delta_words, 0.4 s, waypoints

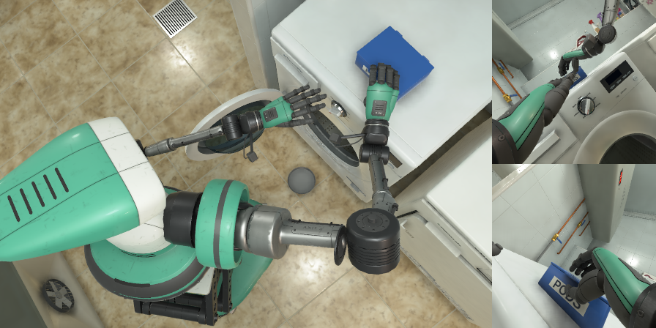R 204 990 458, 12 49 86, 7 -87 49, 28, tips 15 25 124, 21 68 126, 4 68 125, -12 69 122, -28 71 109. L 13 1094 387, 68 71 20, -68 71 -19, 29, tips 56 -104 74, 27 -141 100, 5 -154 102, -18 -145 97, -40 -123 85. Camera 1904, -14 97 22, 99 15 0

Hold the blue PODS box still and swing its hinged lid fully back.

R right 7 away 5 tipaway 0t500499500i500500500l500500500 L down 1 open 1t500500500i500498497m500500500l500500501
